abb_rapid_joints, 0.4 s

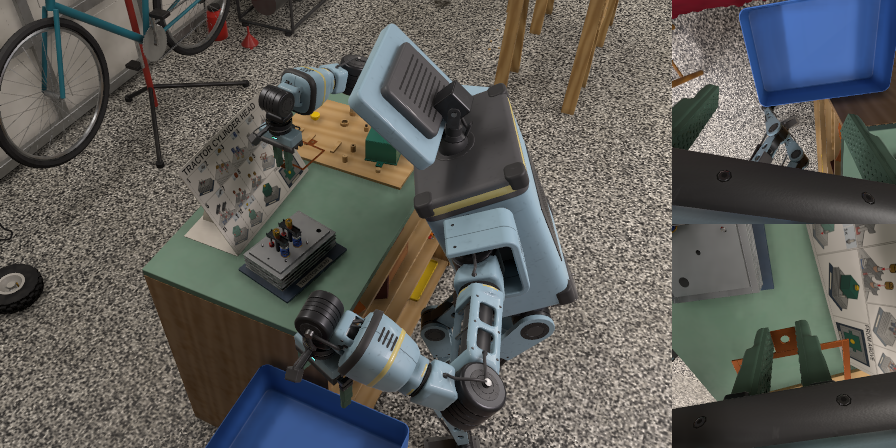R joints 121 37 -81 92 95 -103 -2, 533 -196 226, 0 0 -100, 85 -53 0, 21. L joints 96 87 -46 107 96 -115 65, 374 512 257, 0 0 -100, 70 -72 0, 110. Torso joints 425. Base. Camera 277 1221 1399, 6 -71 -70, -100 -5 -4
T_ROB_R: MoveAbsJ [120.6,36.5,-80.5,91.5,95.3,-103.0,-1.9], vmax, fine, tool0;
T_ROB_R: g_MoveTo 21.5;
T_ROB_L: MoveAbsJ [95.6,86.6,-45.6,106.6,96.5,-114.7,65.2], vmax, fine, tool0;
T_ROB_L: g_MoveTo 110.0;
Set_torso [424.8];
Set_base [0.0,0.0,0.0];

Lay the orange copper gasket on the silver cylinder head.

T_ROB_R: MoveAbsJ [119.8,21.1,-81.4,81.7,93.5,-101.2,6.0], vmax, fine, tool0;
T_ROB_R: g_MoveTo 9.8;
T_ROB_L: MoveAbsJ [95.4,86.6,-45.8,106.6,96.5,-114.4,65.2], vmax, fine, tool0;
Set_torso [426.2];
